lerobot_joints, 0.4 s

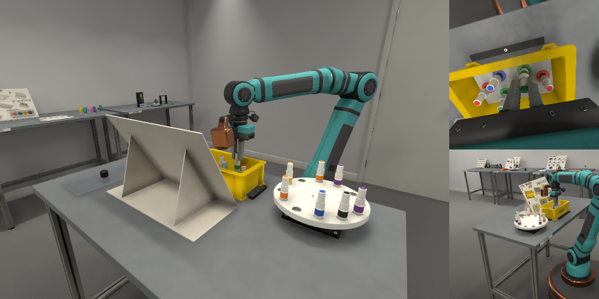R joints 39 -27 123 0 84 -31, 314 -206 104, 0 0 -100, 14 99 0, 15. Camera 1023 133 386, -83 -46 -31, -49 87 0
{"j1.pos": 39.1, "j2.pos": -26.5, "j3.pos": 122.8, "j4.pos": -0.1, "j5.pos": 83.6, "j6.pos": -31.3, "grip.pos": 14}

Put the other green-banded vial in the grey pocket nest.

{"j1.pos": 39.0, "j2.pos": -26.4, "j3.pos": 124.0, "j4.pos": -0.1, "j5.pos": 82.2, "j6.pos": -31.2, "grip.pos": 0}
